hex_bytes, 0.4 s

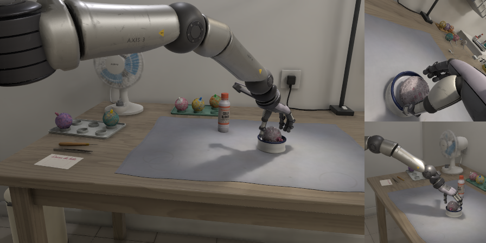R 270 291 857, -3 98 22, 89 -7 45, 68, tips 13 1 105, 18 80 106, 3 83 105, -10 83 102. Camera 355, 0 30 95, 100 0 0

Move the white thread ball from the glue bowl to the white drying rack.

7EF8028348008008001B580179F7E87FF83A7F3800811800800800800
